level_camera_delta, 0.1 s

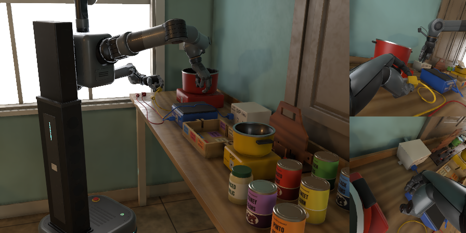R 147 424 1817, -11 94 31, 65 31 -70, 38, tips 16 19 123, 26 74 125, 6 74 124, -13 40 67. L -88 467 1974, 35 45 -83, -90 40 -17, 9, tips 16 -29 123, 25 -64 124, 6 -45 63, -14 -43 56. Base. Camera 574, 0 31 95, 100 -1 0

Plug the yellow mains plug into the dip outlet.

R456501525507484509501t500500500i500500500m500500500r500500499 L501494474495507489491t510465484i497535482m500500500r500500500 B500500500
